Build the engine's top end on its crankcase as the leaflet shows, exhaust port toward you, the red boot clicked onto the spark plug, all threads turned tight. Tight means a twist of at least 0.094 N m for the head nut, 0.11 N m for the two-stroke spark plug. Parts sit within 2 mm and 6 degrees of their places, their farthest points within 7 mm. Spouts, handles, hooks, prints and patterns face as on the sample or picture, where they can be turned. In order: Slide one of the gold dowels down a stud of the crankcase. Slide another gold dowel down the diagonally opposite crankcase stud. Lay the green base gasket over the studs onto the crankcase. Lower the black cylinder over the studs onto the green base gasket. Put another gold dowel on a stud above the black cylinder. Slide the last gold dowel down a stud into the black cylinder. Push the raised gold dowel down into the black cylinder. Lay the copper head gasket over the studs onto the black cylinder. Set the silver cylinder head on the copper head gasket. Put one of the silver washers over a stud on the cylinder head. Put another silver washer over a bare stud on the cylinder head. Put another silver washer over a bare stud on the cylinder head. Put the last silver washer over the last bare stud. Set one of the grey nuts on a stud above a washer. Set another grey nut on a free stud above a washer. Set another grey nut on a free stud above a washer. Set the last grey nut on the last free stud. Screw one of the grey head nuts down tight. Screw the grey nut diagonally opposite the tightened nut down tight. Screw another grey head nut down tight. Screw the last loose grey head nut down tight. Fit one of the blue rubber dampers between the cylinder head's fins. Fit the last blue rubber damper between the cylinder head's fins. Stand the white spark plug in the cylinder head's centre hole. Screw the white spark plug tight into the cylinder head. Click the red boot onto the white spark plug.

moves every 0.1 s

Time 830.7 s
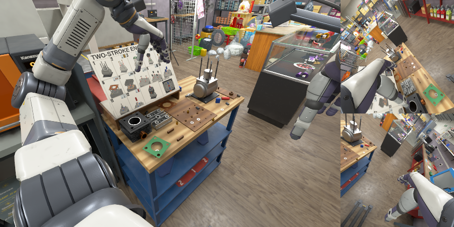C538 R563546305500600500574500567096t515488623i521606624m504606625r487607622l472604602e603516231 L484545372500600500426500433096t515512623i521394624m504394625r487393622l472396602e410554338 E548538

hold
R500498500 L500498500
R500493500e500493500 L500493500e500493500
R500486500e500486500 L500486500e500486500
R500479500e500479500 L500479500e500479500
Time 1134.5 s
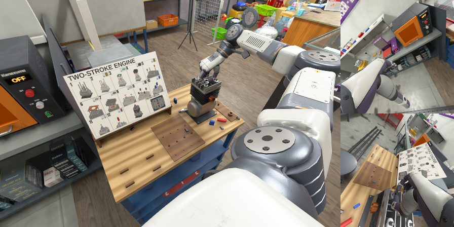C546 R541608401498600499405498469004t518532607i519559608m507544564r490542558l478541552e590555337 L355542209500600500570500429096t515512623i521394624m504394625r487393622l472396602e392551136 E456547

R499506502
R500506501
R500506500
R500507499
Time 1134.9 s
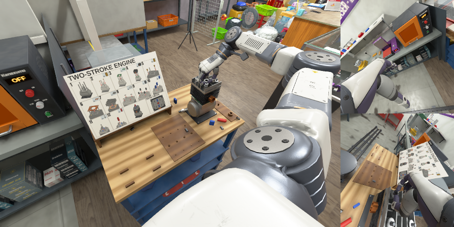C547 R541611402498600499405498469004t517532607i519559608m507544564r490542558l478541552e590555338 L355542209500600500570500429096t515512623i521394624m504394625r487393622l472396602e392551136 E456547

R500506499
R500504500
hold
hold
hold
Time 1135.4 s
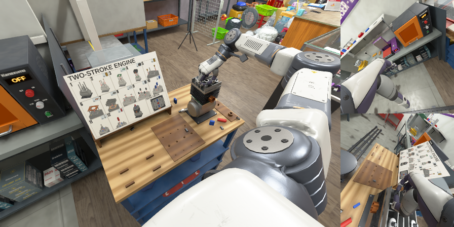C547 R541612402498600499405498469004t517532607i519559608m507544564r490542558l478541552e590556338 L355542209500600500570500429096t515512623i521394624m504394625r487393622l472396602e392551136 E456547

Ri500497499
Rt500501500i500499500
Rt500498500i500502500
Rt500496501i500504500
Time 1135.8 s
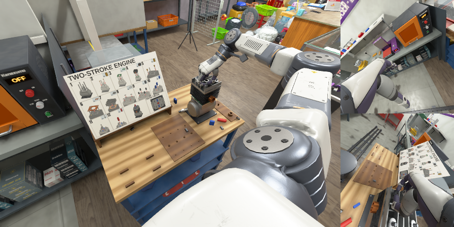C547 R541612402498600499405498469005t517532607i519559608m507544564r490542558l478541552e590556338 L355542209500600500570500429096t515512623i521394624m504394625r487393622l472396602e392551136 E456547

Rt500493501i500508500m500500501r500500501l500500501
Rt500496500i499506500m500499505r500500502l500500503
Rt500499499m500500506r500497504l501498505
Rm500500506r500497504
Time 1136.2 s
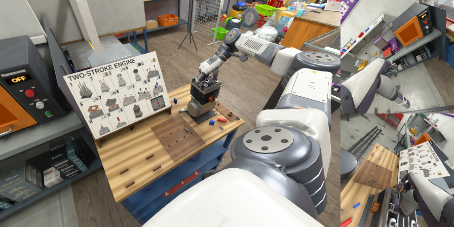C546 R541612402498600499405498469013t517527607i518566608m507544569r490541560l478541555e590556338 L355542209500600500570500429096t515512623i521394624m504394625r487393622l472396602e392551136 E456547

R500499500m500500505r500498503l500499502
R500494500r500500502l500500502
R500490500r500500502
R500488500l500500502
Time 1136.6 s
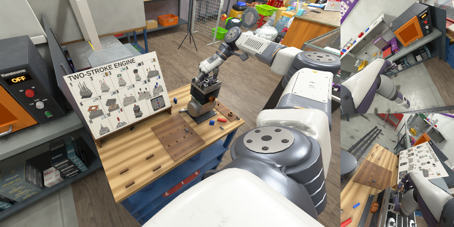C547 R541610402498600499405498469013t517527607i518567608m507544574r490539564l478540558e590555338 L355542209500600500570500429096t515512623i521394624m504394625r487393622l472396602e392551136 E456547

R500490499r500501501
R500494500r500501501
hold
Rr500501501
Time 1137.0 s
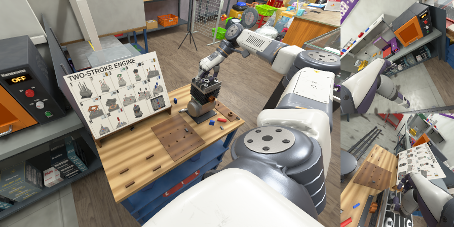C546 R541607402498600499405498469013t517527607i518567608m507544574r490540565l478540559e590555338 L355542209500600500570500429096t515512623i521394624m504394625r487393622l472396602e392551136 E456547

hold
hold
R500497499
R500493497
R500493491502500500500
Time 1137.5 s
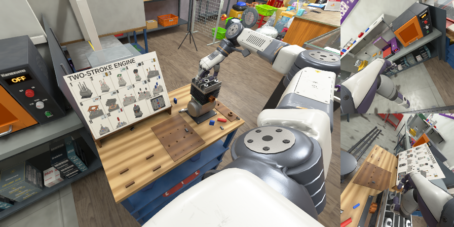C547 R541606401498600499405498469013t517527607i518567608m507544574r490540566l478540559e590555337 L355542209500600500570500429096t515512623i521394624m504394625r487393622l472396602e392551136 E456547

R500497482504499501500
R498507472506498501500e524481477
R495518464507498502500e525481474
R489531463508498502500
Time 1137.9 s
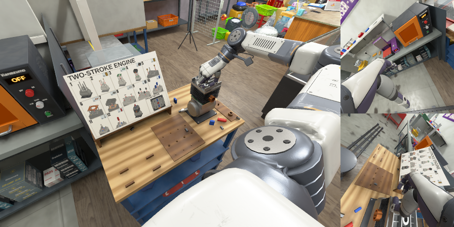C546 R539610391497600507406499467013t517527607i518567608m507544574r490540566l478540559e598548330 L355542209500600500570500429096t515512623i521394624m504394625r487393622l472396602e392551136 E456547

R483540467508497503500
R480547475508496502500
R479550482508496503500
R479552486508496503500
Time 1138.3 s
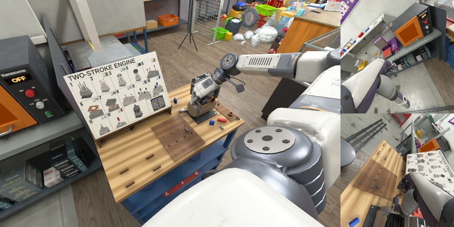C546 R532628381493598518407500462013t517527607i518567608m507544574r490540566l478540559e601546326 L355542209500600500570500429096t515512623i521394624m504394625r487393622l472396602e392551136 E456547

R479553488508497503500
R479552490507497503500
R479552492507496503500
R481549495507496503500
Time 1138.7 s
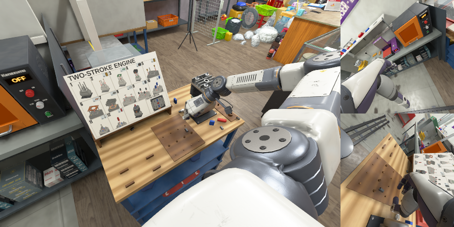C546 R524645378489596525409500459013t517527607i518567608m507544574r490540566l478540559e597552332 L355542209500600500570500429096t515512623i521394624m504394625r487393622l472396602e392551136 E456547

R483546497506496503500
R488539498504498502500
R493533499502499501500
R497524499
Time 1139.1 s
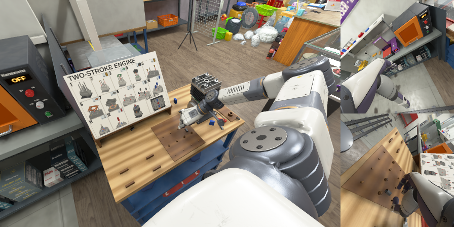C547 R519662377485594530410500456013t517527607i518567608m507544574r490540566l478540559e591559337 L355542209500600500570500429096t515512623i521394624m504394625r487393622l472396602e392551136 E456547

R499515500
R500508499
hold
hold
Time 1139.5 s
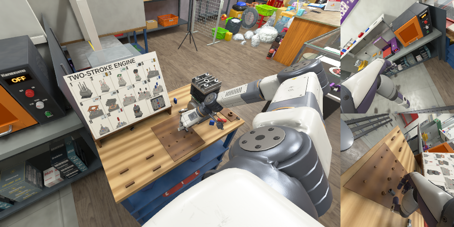C546 R519665377485594531410500456013t517527607i518567608m507544574r490540566l478540559e589562338 L355542209500600500570500429096t515512623i521394624m504394625r487393622l472396602e392551136 E456547

hold
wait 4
Re502504497
hold
R500500500e504507495
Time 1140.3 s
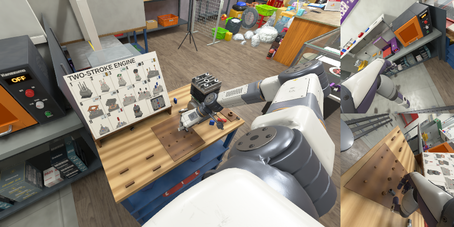C546 R519665377485594530410500456013t517527607i518567608m507544574r490540566l478540559e590562337 L355542209500600500570500429096t515512623i521394624m504394625r487393622l472396602e392551136 E456547

Re504507495
hold
Re503507496
hold
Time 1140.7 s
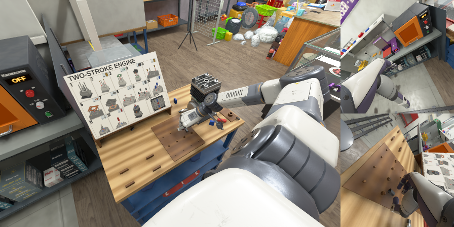C546 R519665377485594531410500456013t517527607i518567608m507544574r490540566l478540559e591565336 L355542209500600500570500429096t515512623i521394624m504394625r487393622l472396602e392551136 E456547

Re504508495
Re504508495
Re505511493
Re505511492
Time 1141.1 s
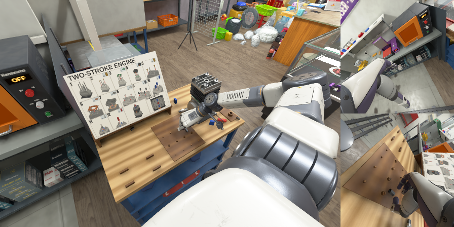C547 R519665377485594531410500456013t517527607i518567608m507544574r490540566l478540559e593568334 L355542209500600500570500429096t515512623i521394624m504394625r487393622l472396602e392551136 E456547

Re505513491
Re505516490
Re506518488
Re505521487
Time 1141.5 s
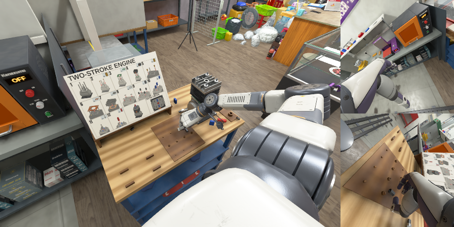C546 R519665377485594530410500456013t517527607i518567608m507544574r490540566l478540559e595573330 L355542209500600500570500429096t515512623i521394624m504394625r487393622l472396602e392551136 E456547

Re505524484
Re503528483
Re502531480
Re499534479
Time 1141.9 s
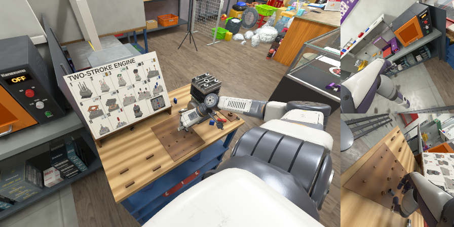C546 R519665377485594531410500456013t517527607i518567608m507544574r490540566l478540559e596584323 L355542209500600500570500429096t515512623i521394624m504394625r487393622l472396602e392551136 E456547

Re497532480
hold
hold
hold
hold
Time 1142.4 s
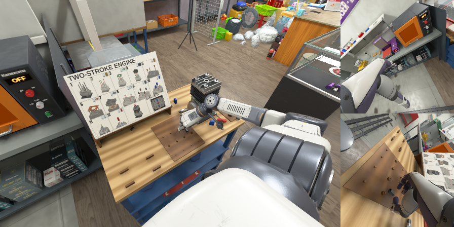C546 R519665377485594531410500456013t517527607i518567608m507544574r490540566l478540559e595592318 L355542209500600500570500429096t515512623i521394624m504394625r487393622l472396602e392551136 E456547

R500503500
R500507500
R501510500
R500511500
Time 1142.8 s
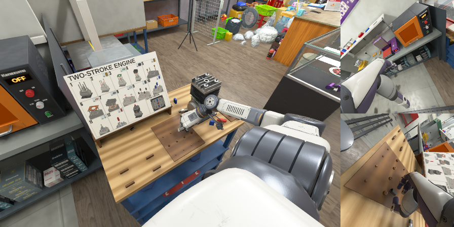C546 R519667378485594531410500456013t517527607i518567608m507544574r490540566l478540559e595593318 L355542209500600500570500429096t515512623i521394624m504394625r487393622l472396602e392551136 E456547

R500509500
R500507500
hold
hold
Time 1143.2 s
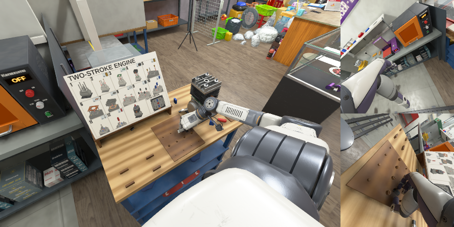C547 R519670378485594531410500456013t517527607i518567608m507544574r490540566l478540559e594595318 L355542209500600500570500429096t515512623i521394624m504394625r487393622l472396602e392551136 E456547

Ri499501500
hold
R500501500
Rt500505500i500495500
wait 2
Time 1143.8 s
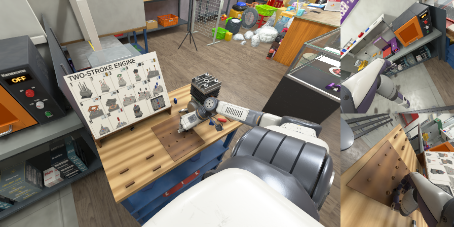C546 R519670378485594531410500456007t517531607i518563608m507544574r490540566l478540559e594595318 L355542209500600500570500429096t515512623i521394624m504394625r487393622l472396602e392551136 E456547

Rt500502500i500495500
Ri500495500
Rt500502500
Rt500499499i500500499
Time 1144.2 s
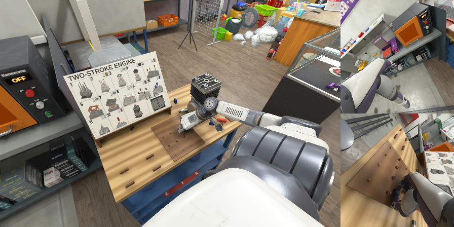C546 R519670378485594531410500456004t517532607i518559608m507544574r490540566l478540559e594595318 L355542209500600500570500429096t515512623i521394624m504394625r487393622l472396602e392551136 E456547

Rt501501498i501498498m500500499r500500499l501500499
Rt501502498m500500497r500500497l501500497
Rt500503499i500497500
Rt500501500i500498500m500500497r500500497
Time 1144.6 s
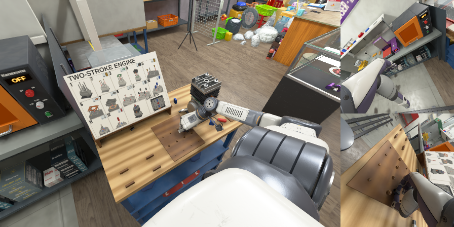C546 R519670378485594531410500456003t518533606i518559607m507544571r491540563l479540557e594595318 L355542209500600500570500429096t515512623i521394624m504394625r487393622l472396602e392551136 E456547

Rm500500497r499500497l500500498
hold
R500500500r500501498l500501499
R500498500t500502499i500497499m500500498l500501499
R500496500t500503499i500496499r500501499l500501499
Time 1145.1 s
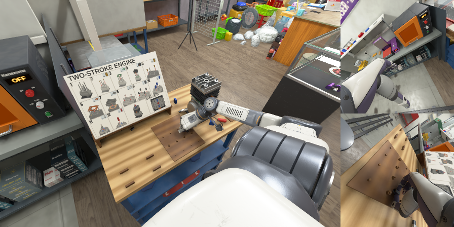C546 R519670377485594531410500456003t518533606i518559607m507544568r490541560l479540555e594595318 L355542209500600500570500429096t515512623i521394624m504394625r487393622l472396602e392551136 E456547

R500493500r500501499l500500499
R500492500m500500499r500501499
R500492501t500503499r500501499l500500499
R500494501
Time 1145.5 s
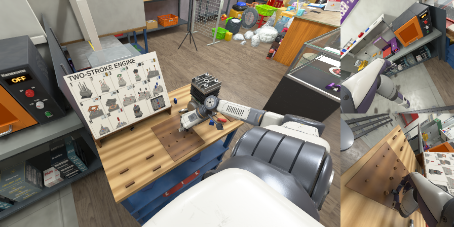C546 R519668377485594531410500456002t518534606i518558608m507544566r490542559l478541554e595593318 L355542209500600500570500429096t515512623i521394624m504394625r487393622l472396602e392551136 E456547

R500496500
hold
hold
hold
R500495500i501496498m500501499
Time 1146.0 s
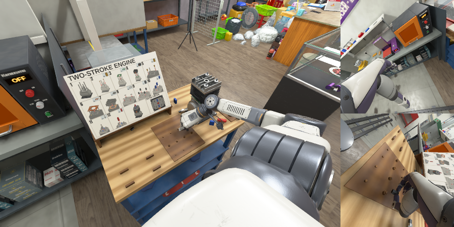C546 R519666377485594531410500456002t518534606i518558608m507544566r490542559l478541553e595593318 L355542209500600500570500429096t515512623i521394624m504394625r487393622l472396602e392551136 E456547

R500488501501500501500
R500477504504500502500
R501467508508500504500
R501456511513501505500
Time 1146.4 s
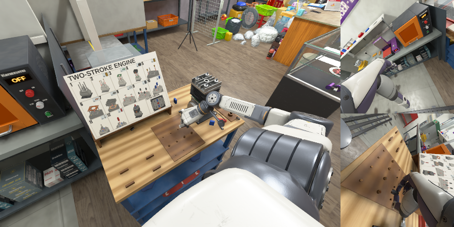C547 R519660378483593534410500456003t518534606i519558608m507545565r490542559l478541553e598589317 L355542209500600500570500429096t515512623i521394624m504394625r487393622l472396602e392551136 E456547

R502449513516501506500
R502444515517501507500
R502444515517501508500t500504498r500500499e511499482
R502444516518501508500l501500499e508502483
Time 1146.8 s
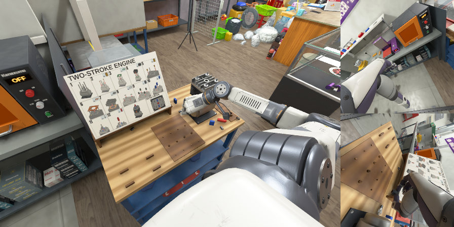C546 R519638385475581554410501457003t518534606i519558608m507545565r490542558l478541553e603587311 L355542209500600500570500429096t515512623i521394624m504394625r487393622l472396602e392551136 E456547

R503445516518501508500i500495498m500500499e505505485
R504445518518500508500t501505498i501495497r499500499l500501499e502508488
R507448520518500508500t500506498i501494497m500500498r499501498l500501499
R513453526518500509500t500503499i501496498
